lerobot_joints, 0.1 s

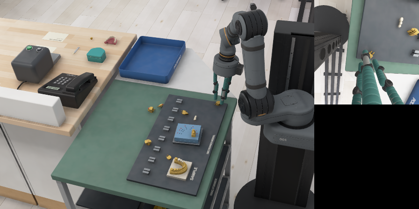R joints 60 86 9 130 -3 52 139, -43 -304 44, 11 -8 -99, 79 -59 14, 32. Torso joints 682. Base. Camera 1315 -8 1255, -69 -30 -66, -33 94 -9
{"j1.pos": 60.2, "j2.pos": 86.0, "j3.pos": 8.6, "j4.pos": 130.0, "j5.pos": -2.9, "j6.pos": 52.1, "j7.pos": 138.7, "grip.pos": 25, "t1.pos": 681.6, "forward.pos": 0.0, "left.pos": 0.0, "turn_left.pos": 0.0}

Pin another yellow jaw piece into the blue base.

{"j1.pos": 59.4, "j2.pos": 86.4, "j3.pos": 10.5, "j4.pos": 131.1, "j5.pos": -1.1, "j6.pos": 48.3, "j7.pos": 139.4, "grip.pos": 25, "t1.pos": 681.6, "forward.pos": -0.1, "left.pos": 0.0, "turn_left.pos": 0.0}
